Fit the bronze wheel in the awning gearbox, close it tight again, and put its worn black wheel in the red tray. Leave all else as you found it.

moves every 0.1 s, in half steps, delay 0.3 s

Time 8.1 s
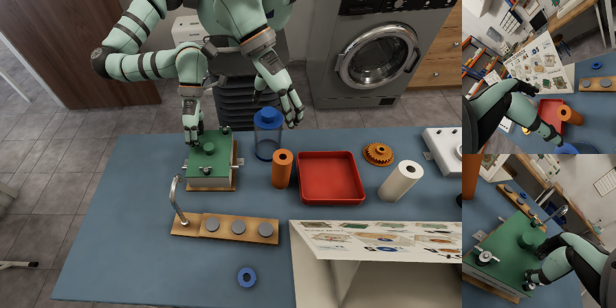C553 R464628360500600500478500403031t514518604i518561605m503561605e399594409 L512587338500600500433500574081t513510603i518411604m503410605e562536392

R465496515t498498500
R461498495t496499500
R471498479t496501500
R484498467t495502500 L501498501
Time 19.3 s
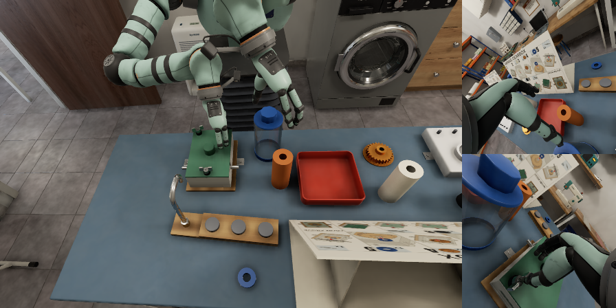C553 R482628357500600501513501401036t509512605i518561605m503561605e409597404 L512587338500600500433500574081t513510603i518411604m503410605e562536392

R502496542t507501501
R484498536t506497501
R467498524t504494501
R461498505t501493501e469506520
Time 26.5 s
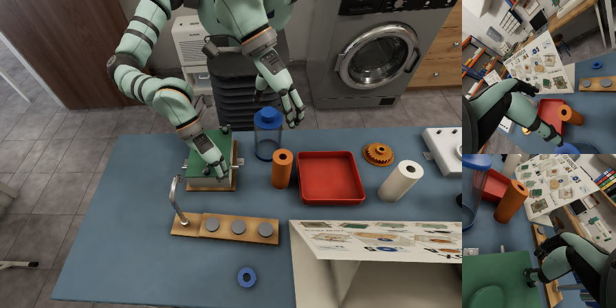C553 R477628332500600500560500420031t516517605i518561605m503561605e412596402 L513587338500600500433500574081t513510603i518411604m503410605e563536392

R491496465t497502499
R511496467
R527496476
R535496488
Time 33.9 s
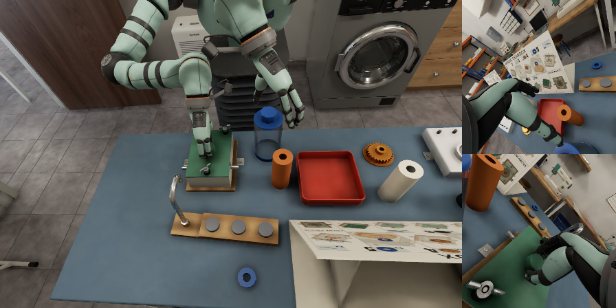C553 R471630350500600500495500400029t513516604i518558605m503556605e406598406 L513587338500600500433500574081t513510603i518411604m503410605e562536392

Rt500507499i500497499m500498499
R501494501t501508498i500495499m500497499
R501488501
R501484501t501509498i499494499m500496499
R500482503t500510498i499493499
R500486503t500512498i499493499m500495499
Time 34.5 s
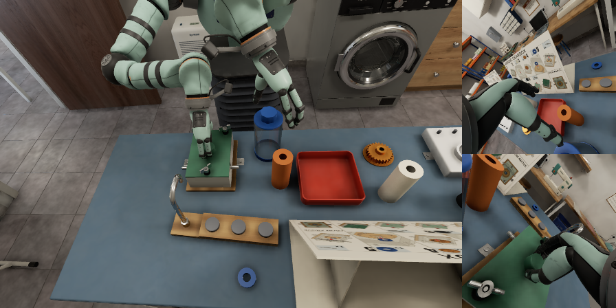C553 R471630350500600500495500400026t513518604i518558605m503556605e406598406 L513587338500600500433500574081t513510603i518411604m503410605e562536392

R503490503i500492499
Rt501513498i500492498
R501492501
hold
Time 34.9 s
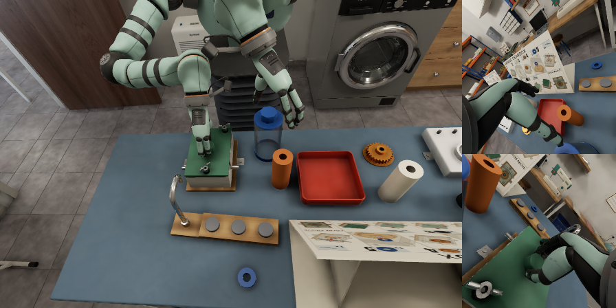C553 R471628350500600500495500400026t513519604i518558605m503556605e406597406 L513587338500600500433500574081t513510603i518411604m503410605e563536392

R500492503
R500492503499500499500
R500488503
R502484504499500499500
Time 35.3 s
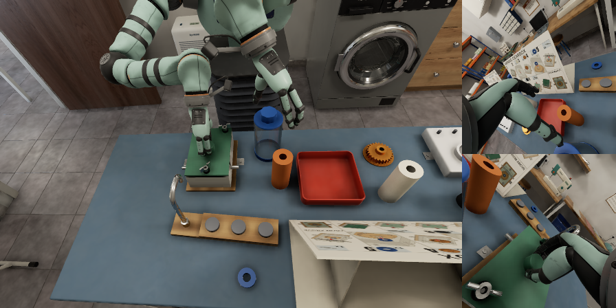C553 R471627350500600500495500400025t513519605i518557605m503556605e406596405 L513587338500600500433500574081t513510603i518411604m503410605e563536392

R502480504
R500476503
R501476501
R503478503
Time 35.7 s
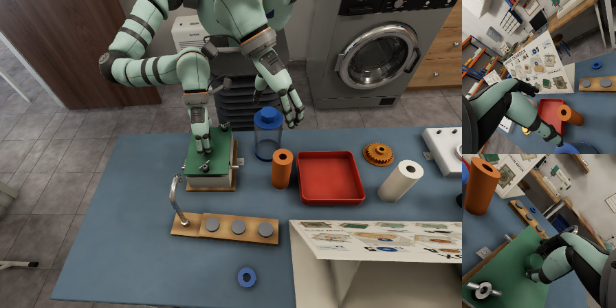C553 R471626350501600499495499400025t513519605i518557605m503556605e405596406 L513587338500600500433500574081t513510603i518411604m503410605e563536392

R502484504
hold
hold
R501494501
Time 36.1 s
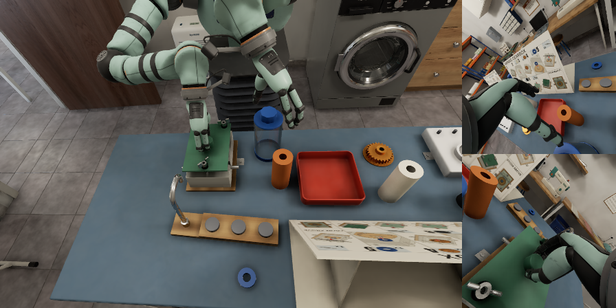C553 R471622350501600499495499400025t513519605i518557605m503556605e405594405 L513587338500600500433500574081t513510603i518411604m503410605e563536392

hold
R501490501
R501482501501500501500
R495480503
R485484505501500501500
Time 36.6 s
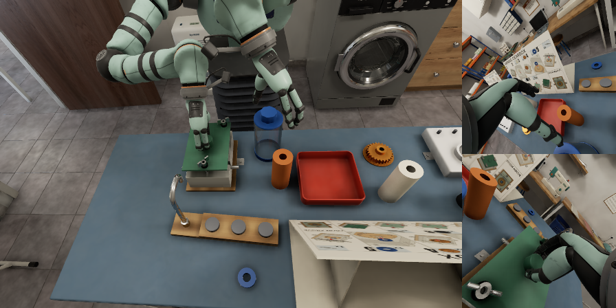C553 R471621350501600499495499400025t513519605i518557605m503556605e405593405 L513587338500600500433500574081t513510603i518411604m503410605e563536392

R466490505
R446492503
R431494505
R420496506
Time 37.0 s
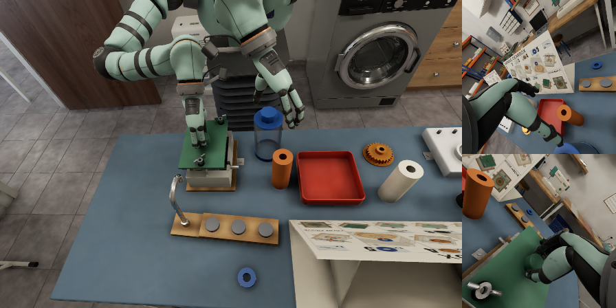C553 R469619350500600500495500400025t513519605i518557605m503556605e404591404 L513587338500600500433500574081t513510603i518411604m503410605e563536392

R415494505
R414494506
R415496505
R418496504
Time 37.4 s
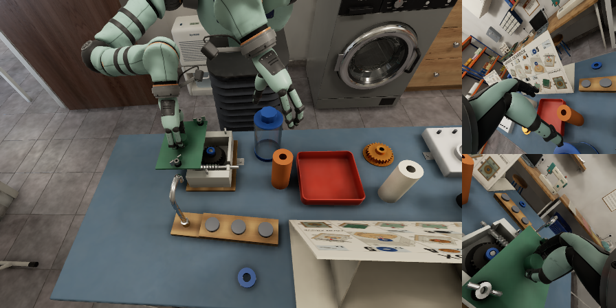C553 R452619351501600500495500400025t513519605i518557605m503556605e393590412 L513587338500600500433500574081t513510603i518411604m503410605e563536392

R429502504
R446514503
R465532503
R479548503
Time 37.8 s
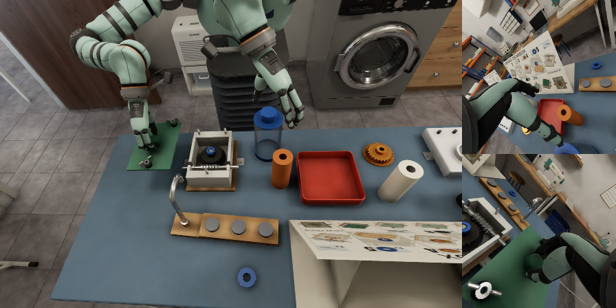C553 R434619351501600500495500400025t513519605i518557605m503556605e382587424 L512587338500600500433500574081t513510603i518411604m503410605e563536392

R490558502e506542514
R499564504e510546509
R502558504500502500500
R503546503
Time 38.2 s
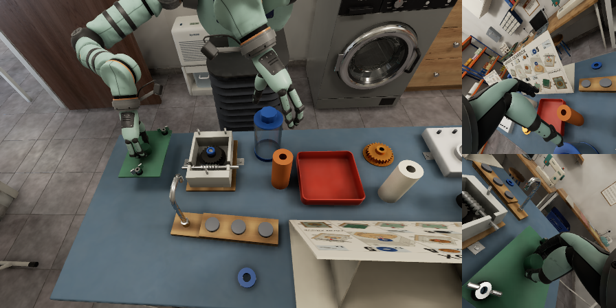C553 R426628351501600501495501400025t513519605i518557605m503556605e378589431 L513587338500600500433500574081t513510603i518411604m503410605e563536392

R503532503
R503518503
R503508503
R503506503
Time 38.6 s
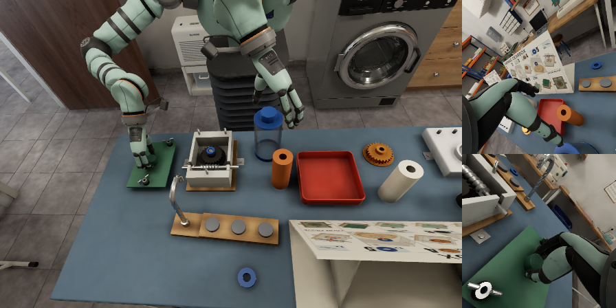C553 R426641351501600501495501400025t513519605i518557605m503556605e380597433 L512587338500600500433500574081t513510603i518411604m503410605e563536392

R501502501
hold
hold
R502496504t500510497i499494498m501497499
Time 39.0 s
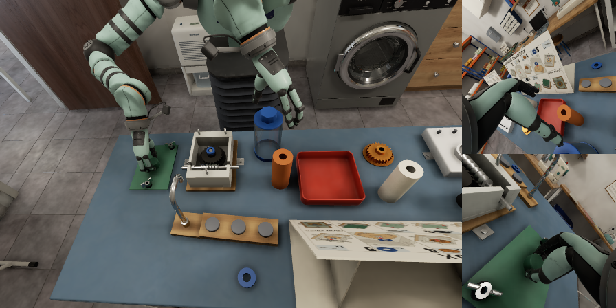C553 R426645351501600501495501400025t513519605i518557605m503556605e381599434 L513587338500600500433500574081t513510603i518411604m503410605e563536392

Rt500503500i500498500m500499500
Rt500499500i500501500m500501500
Rt500499500i500501500m500501500
Rt500498500i500502500m500502500
Rt500498500i500502500m500502500
Rt500495500i500505500m500507500
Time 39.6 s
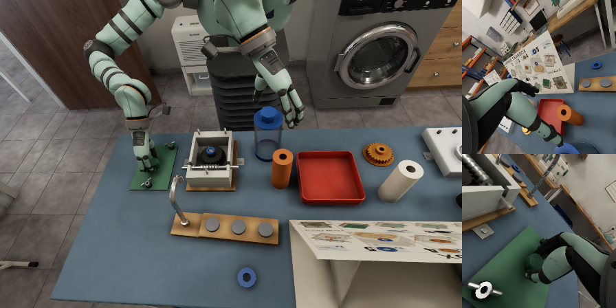C553 R426645351501600501495501400029t513517605i518559605m503557605e381600434 L513587338500600500433500574081t513510603i518411604m503410605e563536392

Ri500506500m500508500
hold
hold
hold
hold
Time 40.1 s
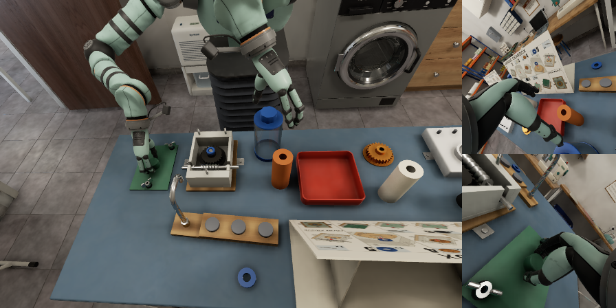C553 R426645351501600501495501400039t513513605i518564605m503564606e381600434 L513587338500600500433500574081t513510603i518411604m503410605e563536392

R501494501
R501484501t500501500
R501470501
R503452503
R503438503499500501500
R501444501
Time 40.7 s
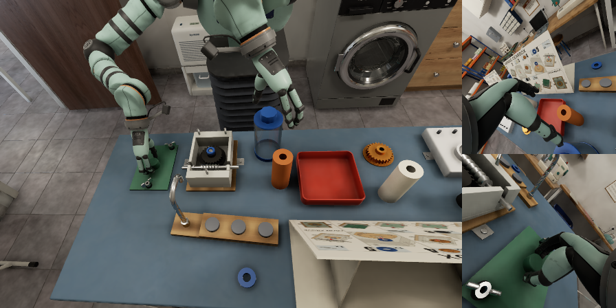C553 R426644351501600501495501400041t513512605i518566605m503566606e381599434 L513587338500600500433500574081t513510603i518411604m503410605e563536392

R501460501
R503480503
hold
hold
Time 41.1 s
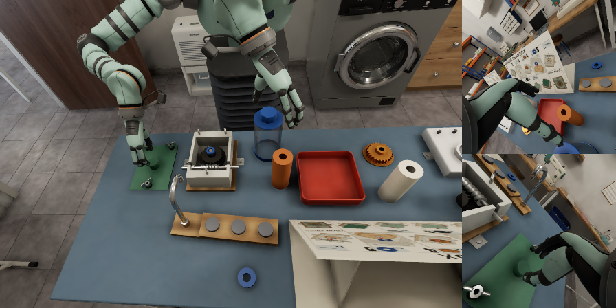C553 R426633351500600500495500400041t513513605i518566605m503566606e379594432 L513587338500600500433500574081t513510603i518411604m503410605e563536392

hold
R501496501t500497500i499503501m500496498
Rt500490501i498511501m501482489
Rt500482500i496518500m501472473
Rt500480498i496519497m502477465
Rt500485497m501487471
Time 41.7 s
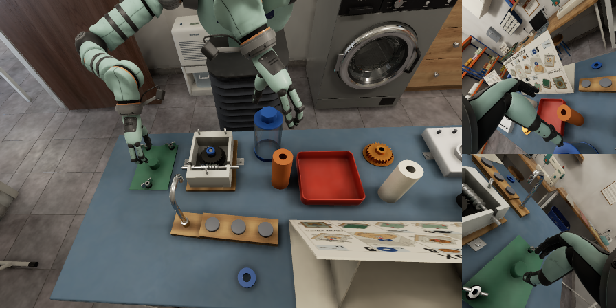C553 R426631351500600500495500400041t513513605i518567606m503565605e379592432 L513587338500600500433500574081t513510603i518411604m503410605e563536392

Rt500492498m501497483
hold
Rm500500496
hold
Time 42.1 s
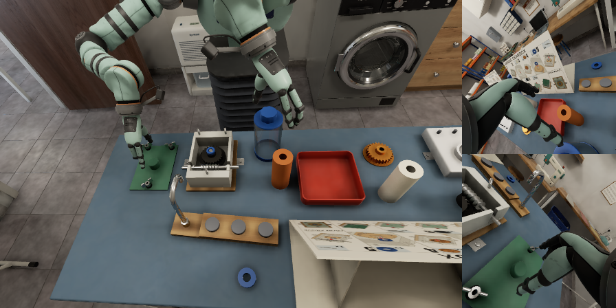C553 R426631351500600500495500400056t512493604i514586605m505537571e379592432 L513587338500600500433500574081t513510603i518411604m503410605e563536392

hold
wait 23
R503480503500490500500t500508501i499497500
R503462503500480500500t500513501i499491500
R504452501500472500500t500508502i500494501
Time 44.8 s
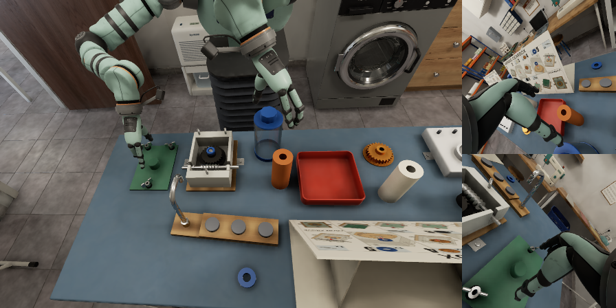C553 R426631351500600500495500400059t512490603i513586605m505537563e379592432 L513587338500600500433500574081t513510603i518411604m503410605e563536392

R514452499500468500500t500506501m500500499
R528462496500466500500t500503500i500502499m501500500
R542476492500466500500t500502499i500499499m501500500
R552488490500466500500t500501499m500500501
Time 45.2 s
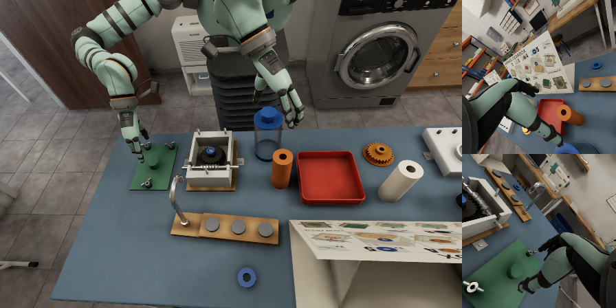C553 R426625351500600500508500400045t513499605i512578606m505537563e377588432 L513587338500600500433500574081t513510603i518411604m503410605e563536392

R559494488500466500500t500503500i500496500m499500500
R562496488499464499500
R560496490499464499500t500508500i500492500m500500498
R560498490500466500500t501500500i500499500m501500500
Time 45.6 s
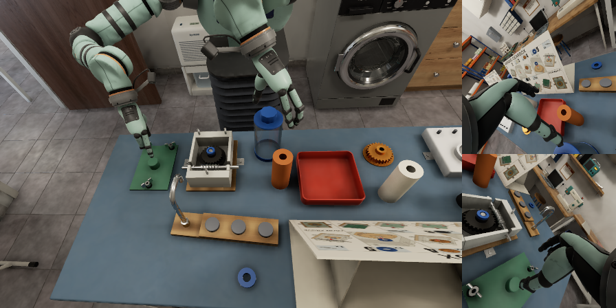C553 R434620349500600500534501406043t513502604i513577605m506537562e380588427 L513587338500600500433500574081t513510603i518411604m503410605e563536392

R562498488500466500500t500505500i500495500m500500499
R562496488499466499500t500498500i500502500m500500501
R560496490499466499500
R560496490500466500500
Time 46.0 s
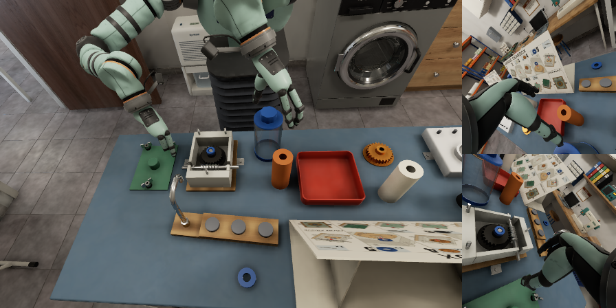C553 R449620346500600501560501420035t513507605i513572605m505537562e389591417 L513587338500600500433500574081t513510603i518411604m503410605e563536392

R560496490500466500500
R558500490497466500500t500499500
R549506493497468500500
R530518497500472500500
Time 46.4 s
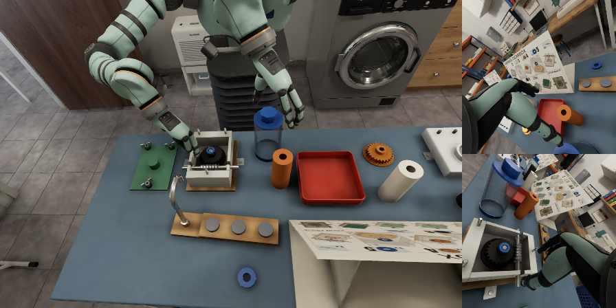C553 R461620343500600501577500436037t513506605i513573605m505537562e396592411 L513587338500600500433500574081t513510603i518411604m503410605e563536392

R511524499500478500500
R503516503500488500500
hold
hold
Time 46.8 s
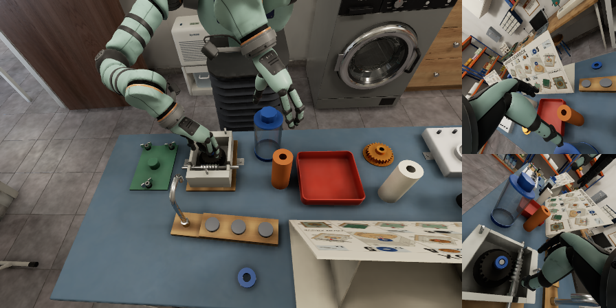C553 R471622341500600500590500457038t513505605i513573605m505537562e405594405 L513587338500600500433500574081t513510603i518411604m503410605e562536392

hold
R501512501
R501526501
R501532501
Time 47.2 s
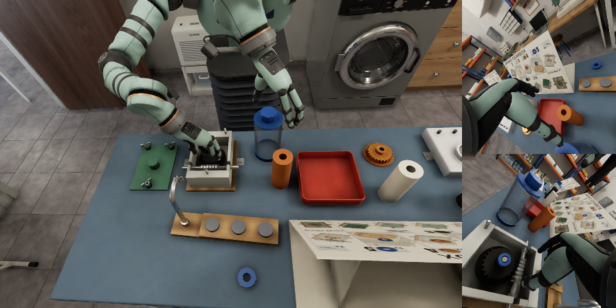C553 R471625341500600500593500462038t513505605i513573605m505537562e406595405 L513587338500600500433500574081t513510603i518411604m503410605e563536392

R501532501
R500530503
R500530503
R501528501
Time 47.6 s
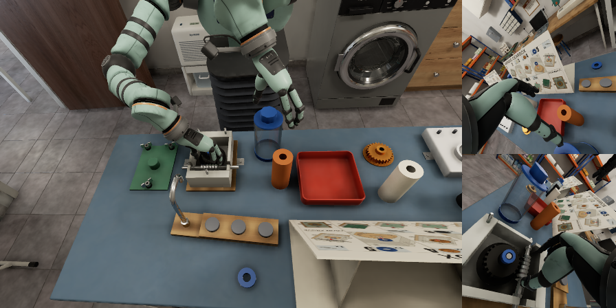C553 R471631341500600501593500462038t513505605i513573605m505537562e406598406 L513587338500600500433500574081t513510603i518411604m503410605e563536392

R501522501
R500512503
hold
hold
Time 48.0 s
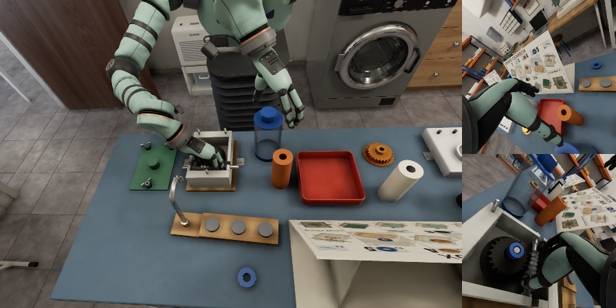C553 R471638341500600500593500462038t513505605i513573605m505537562e408602407 L513587338500600500433500574081t513510603i518411604m503410605e563536392

Rt500502500i500498500
Rt500504500i500496500
Ri500496500
Rt500503500i500496500
Rt500503500i500501500
Rt500503500i500501500
Rt500501500i500498500
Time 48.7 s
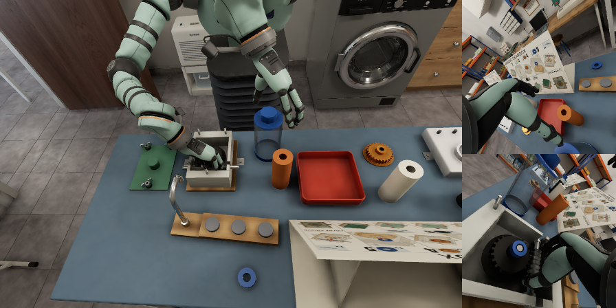C553 R471639341500600500593500462033t513508605i513571605m505537562e408603407 L513587338500600500433500574081t513510603i518411604m503410605e563536392

Rt500505500i501492500m500500499
Rt500509499i501488499m500500497
Rt500510499
Rt500512499i500489499m500500497
Ri501489499m500500497
hold
Rt501512499m500500497
hold
R503494503
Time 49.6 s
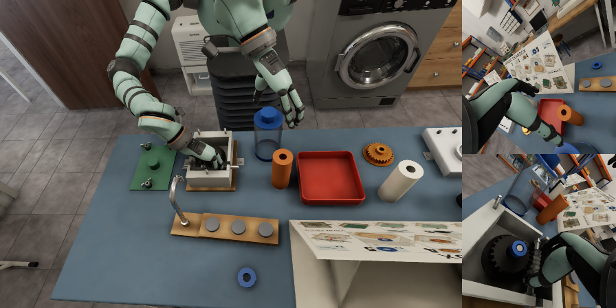C553 R471639341500600500593500462031t513509605i513569605m505537558e408603407 L513587338500600500433500574081t513510603i518411604m503410605e563536392

R503488503m500500498
R501478501
R500470503
R502468504m500501498
R501468501
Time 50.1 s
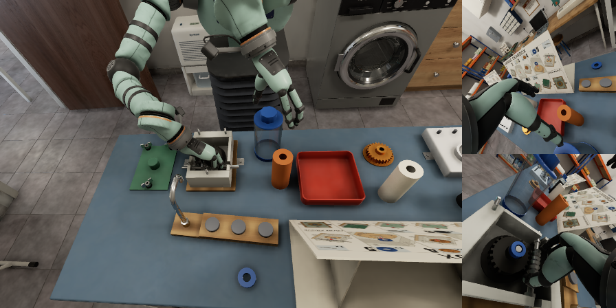C553 R471638341500600500593500462031t513509605i513569605m505537555e408602407 L513587338500600500433500574081t513510603i518411604m503410605e563536392

R501466501e505492494
R502466504
R502470504
R501480501
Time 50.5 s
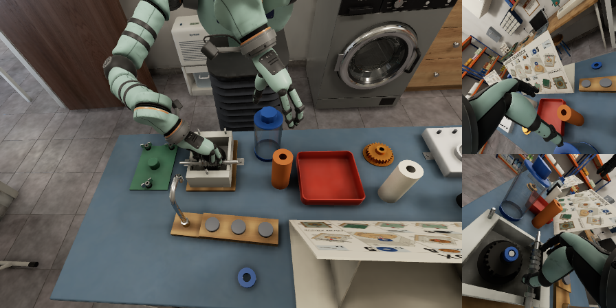C553 R471632341500600500592500462031t513509605i513569605m505538553e407599406 L513587338500600500433500574081t513510603i518411604m503410605e563536392

hold
hold
hold
R502472504
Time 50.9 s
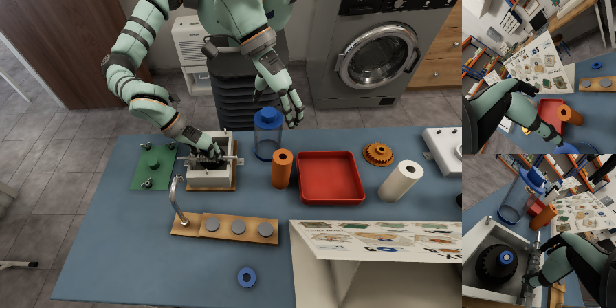C553 R471627341500600500593500462031t513509605i513569605m505538553e407598405 L513587338500600500433500574081t513510603i518411604m503410605e563536392

R502446504
R500420503
R499400501 L500498503500502500500t500498501i500502501m500503500
R486396498 L488508508500508500500t500492501i500508501m500508500
R468406493 L475522513500514500500t500489501i500511501m500512500
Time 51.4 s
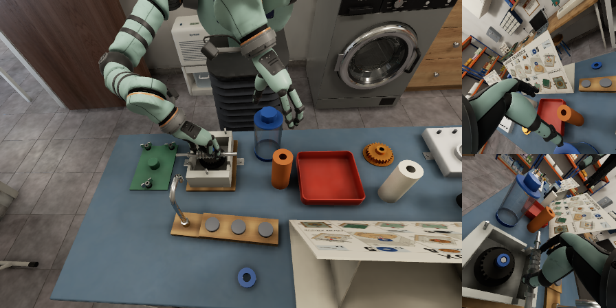C553 R471620341500600500592500462031t513509605i513569605m505538553e406592404 L513587338500600500433500574081t513510603i518411604m503410605e563536392

R440434486 L459536519500522500500t500488500i500512500m500512500
R414460479 L445546523500530500500t500488500i500511500m500512500
R401480476 L438550525500534500500t500488500i500511500m500512500
R399494474500498500500 L438550525500534500500t500497500i500503500m500505500
